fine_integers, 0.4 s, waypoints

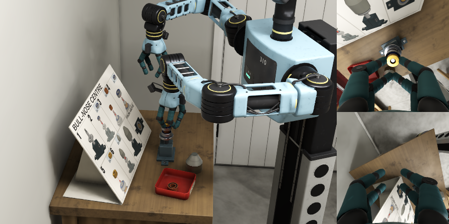R 341 -375 201, 0 0 -100, -66 75 0, 31, tips 18 -23 131, 19 24 131, -19 24 131, -19 -24 131. L 367 -103 137, 0 0 -100, -79 -61 0, 19, tips 19 17 130, 19 -17 131, -19 -6 127, -19 5 127. Base. Camera 895 1344 1108, -29 -81 -52, -95 33 2
34095,-37493,20092,11011,-29419,-31,3086,1839,-2326,13084,1857,2380,13102,-1857,2388,13123,-1857,-2365,13123,36743,-10274,13703,-28210,13818,47,1867,1917,1740,13007,1857,-1747,13058,-1857,-599,12656,-1857,512,12651,0,0,0

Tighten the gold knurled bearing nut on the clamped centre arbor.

34105,-37501,20086,11008,-29414,-27,3091,1846,-2358,13111,1857,2368,13110,-1857,2379,13129,-1857,-2356,13128,38709,-10168,13734,-16221,26884,91,392,1896,94,12335,1857,814,11861,-1857,608,12022,-1857,-737,11946,-13,4,-1
